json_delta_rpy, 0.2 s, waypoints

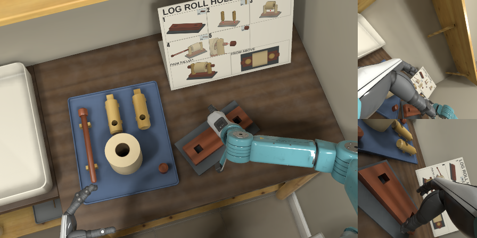R 488 -188 81, 6 -37 -93, 98 18 0, 92, tips 15 -7 124, 21 100 126, 4 100 125. L 391 232 278, 3 -98 17, -100 -2 9, 96, tips 15 12 123, 21 -106 124, 4 -106 125. Base. Camera 162 141 1370, 30 -16 -94, -46 -89 0

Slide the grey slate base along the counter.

{"right": {"position": {"x": 0.6, "y": -1.3, "z": -3.4}, "rotation": {"roll": -0.1, "pitch": -0.2, "yaw": -0.3}, "grip": 0.95, "thumb": {"thumb_x": 0.0, "thumb_y": 0.5, "thumb_z": -0.2}, "index": {"index_x": 0.1, "index_y": -0.6, "index_z": 0.1}, "middle": {"middle_x": 0.0, "middle_y": 0.1, "middle_z": -0.1}}}
